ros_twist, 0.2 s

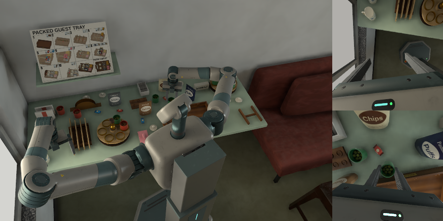R 568 -326 54, 0 0 -100, -61 -79 0, 48. L 345 494 290, 0 0 -100, 0 -100 0, 128. Base. Camera -576 509 1558, 54 -38 -75, -54 -84 4

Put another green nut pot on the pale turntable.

right_twist: {linear: {x: -0.048, y: 0.117, z: 0.176}, angular: {x: 0.00, y: 0.00, z: 0.00}}
right_gripper: {position: 0.038}
left_twist: {linear: {x: 0.000, y: 0.000, z: 0.000}, angular: {x: 0.00, y: 0.00, z: 0.00}}
left_gripper: {position: 0.128}
cmd_vel: {linear: {x: 0.000, y: 0.000}, angular: {z: 0.00}}
